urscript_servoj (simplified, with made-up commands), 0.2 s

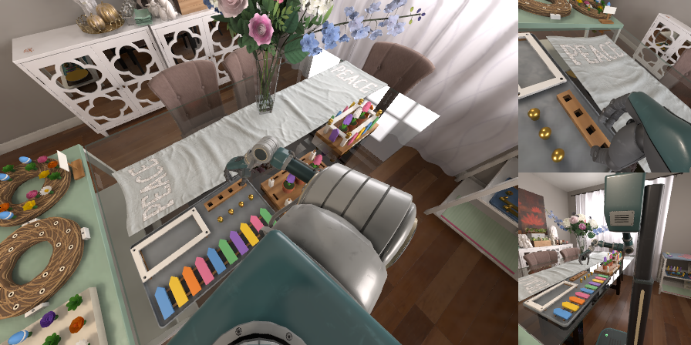R joints -16 35 5 116 54 -66 -6, 388 -217 120, -13 23 -96, 94 35 -4, 36, tips 15 21 125, 24 72 125, 6 72 125, -10 40 66, -22 39 60. Torso joints 811. Base. Head -46 60. Camera 97 -53 756, 34 -35 -87, -72 -69 0
servoj([-0.2751, 0.6054, 0.0800, 2.0303, 0.9392, -1.1502, -0.1094])
rq_move(160)
set_thumb([0.015, 0.021, 0.125])
set_index([0.024, 0.072, 0.125])
set_middle([0.006, 0.072, 0.125])
set_ring([-0.010, 0.040, 0.066])
set_little([-0.022, 0.039, 0.060])
set_torso([0.811])
set_base([0.000, 0.000, 0.0000])
set_head([-0.8030, 1.0506])

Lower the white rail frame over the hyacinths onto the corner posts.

servoj([-0.2303, 0.4696, -0.0432, 2.1067, 0.6546, -1.1840, 0.0665])
set_index([0.024, 0.072, 0.126])
set_little([-0.021, 0.039, 0.060])
